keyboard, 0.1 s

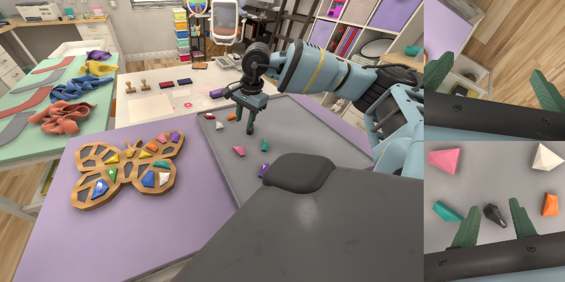R 115 358 445, -1 100 0, -64 0 76, 42. L -433 143 -108, 0 100 0, -73 0 -68, 110. Base. Head -43 46. Camera 429, 0 72 70, 100 0 0

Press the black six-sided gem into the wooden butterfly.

R> d9 f3 w4 q3
